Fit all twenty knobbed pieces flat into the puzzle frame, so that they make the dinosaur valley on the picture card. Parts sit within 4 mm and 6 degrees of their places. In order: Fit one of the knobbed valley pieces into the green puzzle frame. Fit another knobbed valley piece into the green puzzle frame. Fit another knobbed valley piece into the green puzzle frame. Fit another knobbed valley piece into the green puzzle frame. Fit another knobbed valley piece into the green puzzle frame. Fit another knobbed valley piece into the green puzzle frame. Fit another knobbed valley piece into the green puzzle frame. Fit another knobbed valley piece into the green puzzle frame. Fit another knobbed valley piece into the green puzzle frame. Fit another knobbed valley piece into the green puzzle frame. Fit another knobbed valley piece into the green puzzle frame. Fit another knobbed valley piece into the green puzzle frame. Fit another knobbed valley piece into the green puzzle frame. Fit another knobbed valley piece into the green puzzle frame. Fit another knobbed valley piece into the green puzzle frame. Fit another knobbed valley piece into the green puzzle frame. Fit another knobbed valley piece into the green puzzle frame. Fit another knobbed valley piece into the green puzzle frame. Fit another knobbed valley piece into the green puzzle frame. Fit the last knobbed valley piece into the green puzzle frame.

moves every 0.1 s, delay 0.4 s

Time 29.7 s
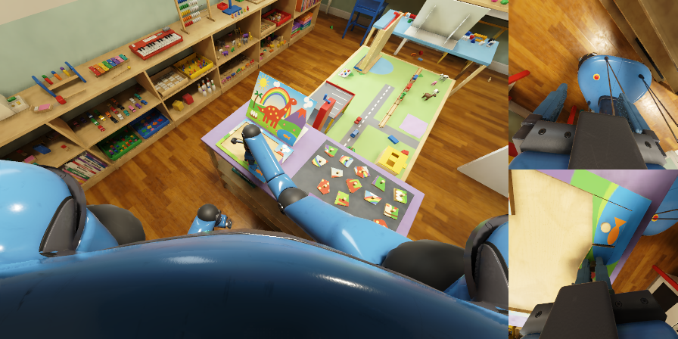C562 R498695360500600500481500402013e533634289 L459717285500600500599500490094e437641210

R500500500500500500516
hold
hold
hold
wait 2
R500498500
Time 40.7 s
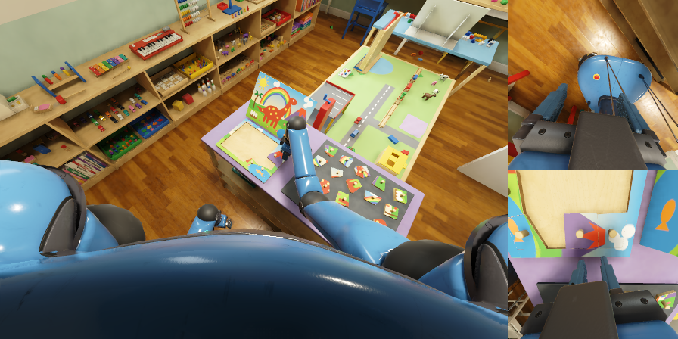C562 R546688365500600500553500585029e552639287 L459717285500600500599500490094e437641210

R561500482499511500500
R561500482499511499500
R561500483500511499500
R561500483500511499500
R561499482500511499500
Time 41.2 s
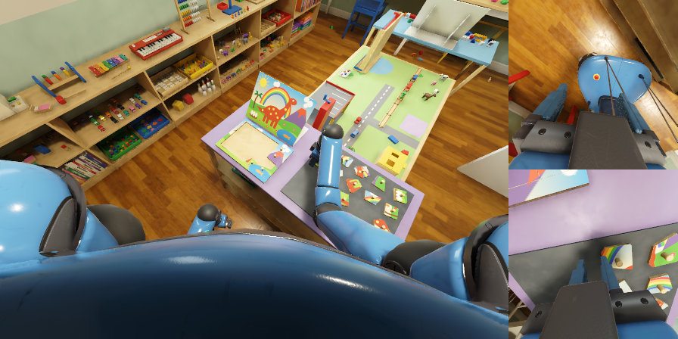C562 R580689355499600500570501571029e563643279 L459717285500600500599500490094e437641210

R561499482500511499500
R560500482500511499500
R560500483500511500500
R561500483500511500500
R561499482500512499500
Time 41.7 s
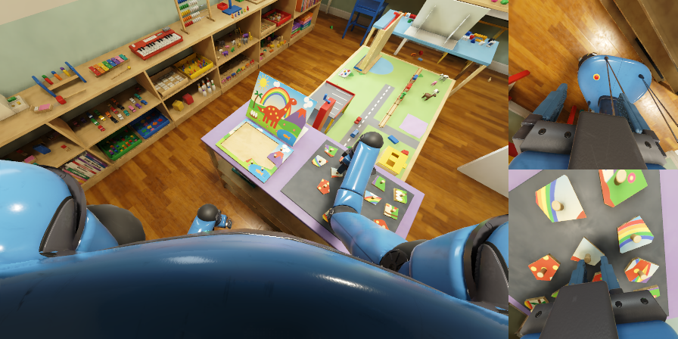C562 R614689345500600500584500555029e575642276 L459717285500600500599500490094e437641210

R554499484500510499500
R543499488500508499500
R529499492500506499500
R517499495
R508499497500501499500
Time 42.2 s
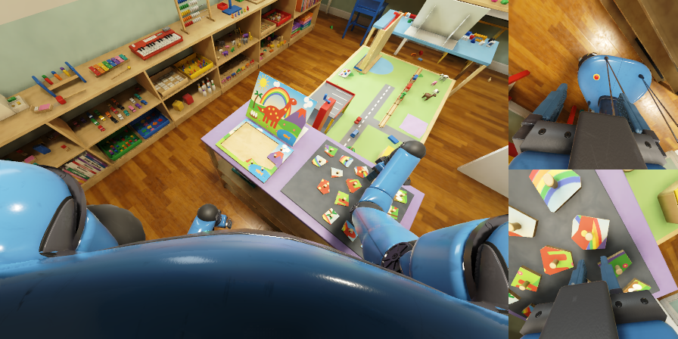C562 R648689335499600500594501535029e591636278 L459717285500600500599500490094e437641210

hold
hold
hold
hold
R500509501
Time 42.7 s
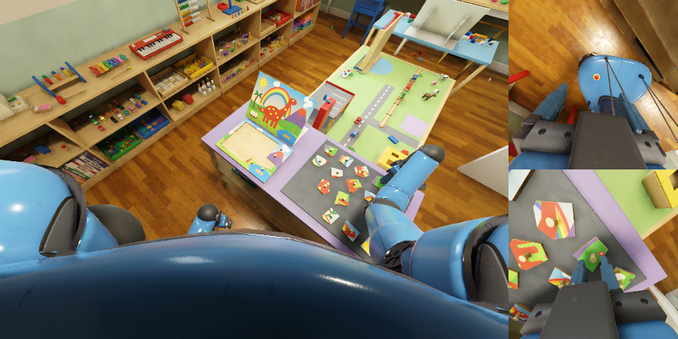C562 R660689332500600500596500528029e600631279 L459717285500600500599500490094e437641210

R499517501
R499516501
R500511500
R500505500
hold
hold
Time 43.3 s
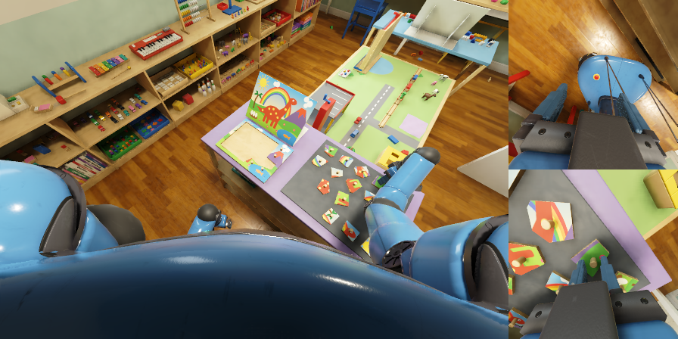C562 R659693332500600500596500528029e600631279 L459717285500600500599500490094e437641210

R500500500500500500472
R500500500
hold
hold
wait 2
R500495500
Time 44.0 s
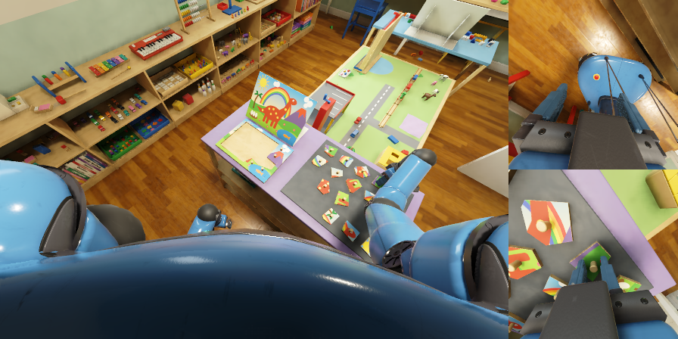C562 R659696332500600500596500528029e600631279 L459717285500600500599500490094e437641210

R500488500
R497483500500501501500
R491481501500503501500
R481485504499506500500
R468491507499510500500
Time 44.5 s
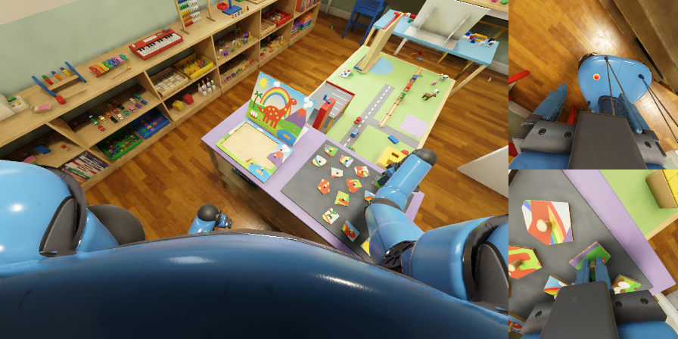C562 R659695332500600500596500528013e600631279 L459717285500600500599500490094e437641210

R454496509500514500500
R443499511500518500500
R436500512500520501500
R435500512500521501500
R435500512500521501500
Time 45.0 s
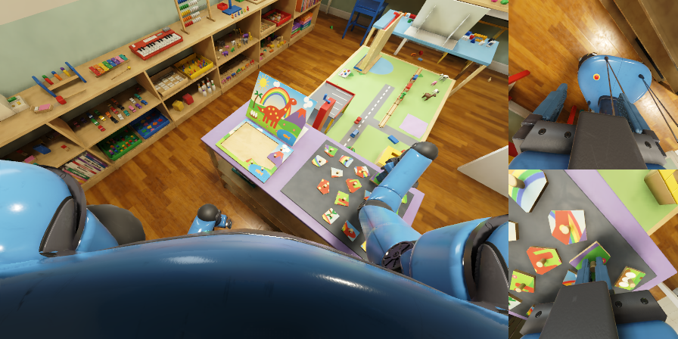C562 R651687334500600500598500519013e594635278 L459717285500600500599500490094e437641210

R435500512500521501500
R435500513500521501500
R434501513500521501500
R434500513500520501500
R435500513500520500500
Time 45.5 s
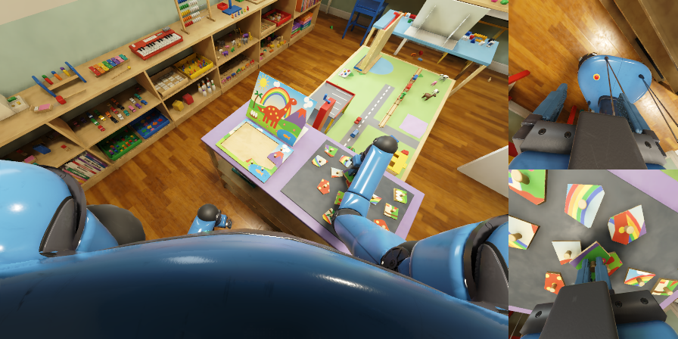C562 R617686341500600500598500481013e576643273 L459717285500600500599500490094e437641210

R435500513500521500500
R434500513500521501500
R434500513501521501500
R435500513501521501500
R435500513500521501500
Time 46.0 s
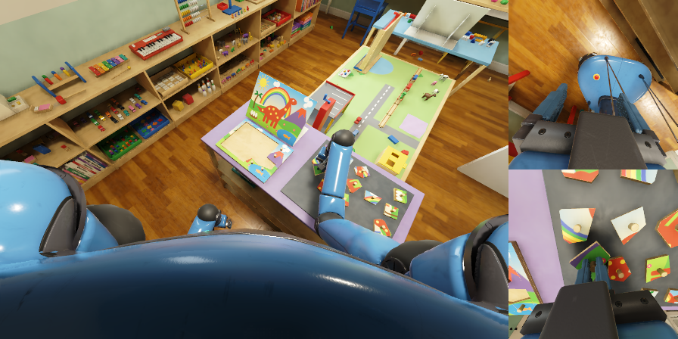C562 R580686347501600500583499444013e563646272 L459717285500600500599500490094e437641210

R434500513500521501500
R440499512500519501500
R451499511500515501500
R464500508501511501500
R478500505501507500500
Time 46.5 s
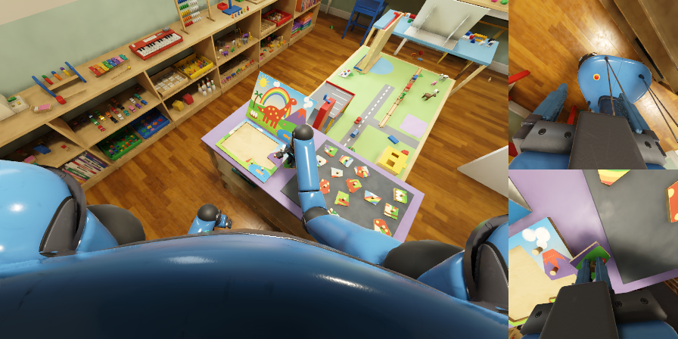C562 R544686354501600499554499416013e552644276 L459717285500600500599500490094e437641210

R488499503500504500500
R494500501
hold
hold
hold
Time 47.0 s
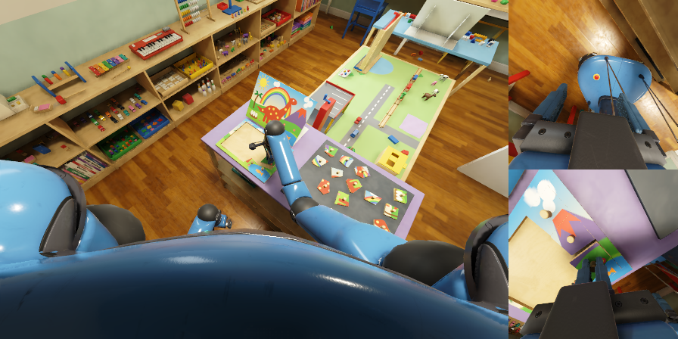C562 R520686358500600500531500405013e543640283 L459717285500600500599500490094e437641210

R500509500
R500518500
R500518500
R500514500
R501510499
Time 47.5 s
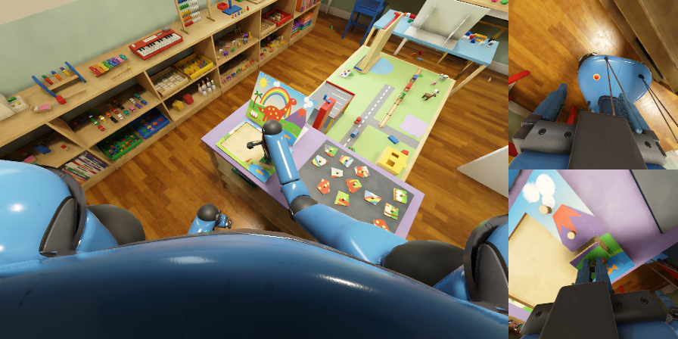C562 R518687359500600500529500404013e543640284 L459717285500600500599500490094e437641210

R501506498
R502504498
hold
hold
R500500500
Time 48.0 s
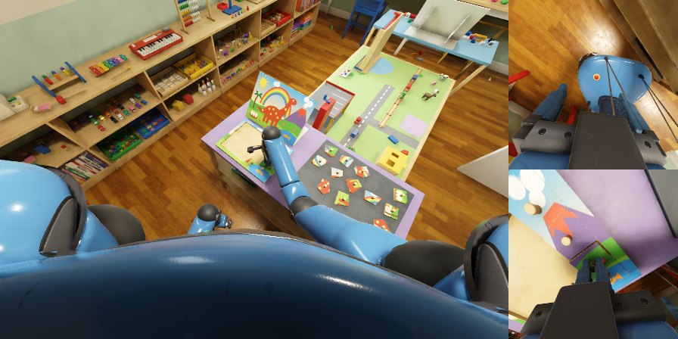C562 R519695359500600499529499404013e543640283 L459717285500600500599500490094e437641210

hold
hold
R500500500500500500516
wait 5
R500495499
R500486499
R503482499
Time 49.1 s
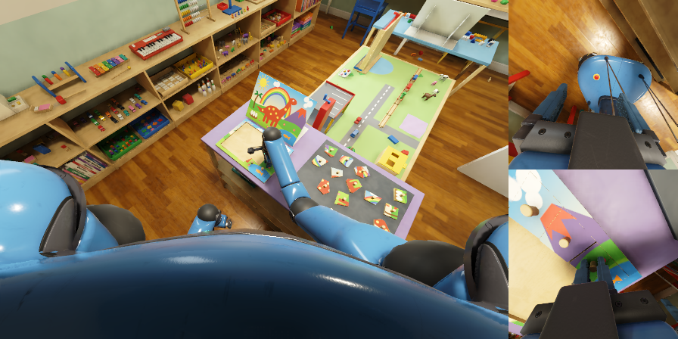C562 R519696358500600499529499404025e543640282 L459717285500600500599500490094e437641210

R508484498
R518490495500499500500
R530496492500498500500
R543500489
R555500485500498500500
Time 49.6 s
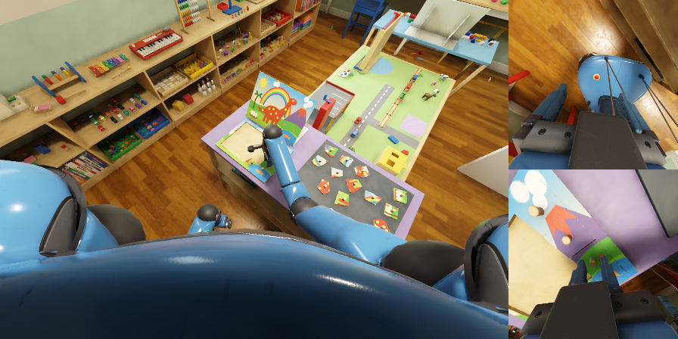C562 R520691358500600500529500404029e543641282 L459717285500600500599500490094e437641210

R560500483500498500500
R561500483500498500500
R561500483500498500500
R562500483499498499500
R561501483499498499500
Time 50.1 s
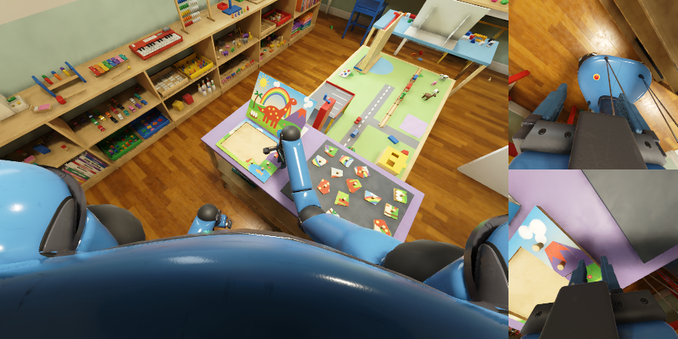C562 R539689353500600500532500405029e551645275 L459717285500600500599500490094e437641210

R561500484500498499500
R562500484500498499500
R562500483500498499500
R563500483500498499500
R562500484500498499500
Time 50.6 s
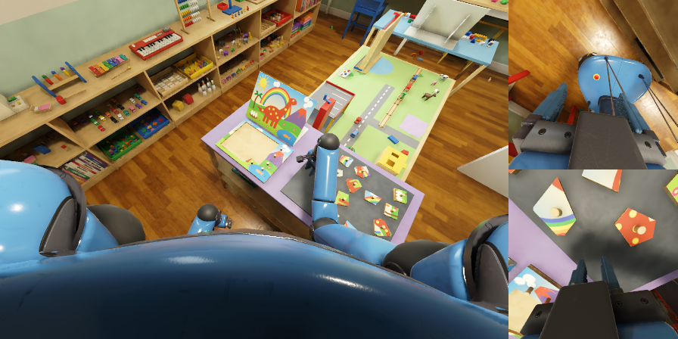C562 R573689343499600500536500407029e561648267 L459717285500600500599500490094e437641210

R562500484499498499500
R562500484499497499500
R563500484
R562500484500498499500
R562499483500498499500
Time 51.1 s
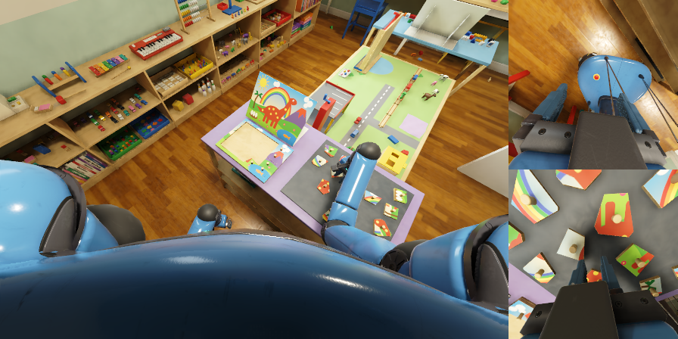C562 R608689334499600501539501408029e570647266 L459717285500600500599500490094e437641210

R563499484500498499500
R563499484500498499500
R562499484500498499500
R556499485500498499500
R544499489500498499500
